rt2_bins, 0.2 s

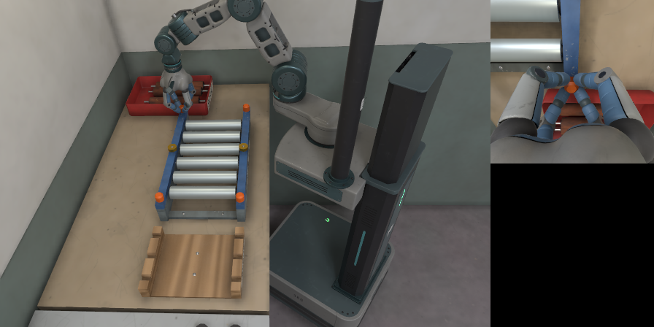R 566 169 99, 0 0 -100, 98 -19 0, 16, tips 0 -18 155, 16 0 156, 0 17 157, -19 0 156. Base. Camera -333 914 933, 45 -54 -71, -80 -60 -5

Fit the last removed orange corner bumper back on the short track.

0 127 128 133 128 128 128 253 128 128 128 128 128 128 128 128 128 128 128 128 128 128 128
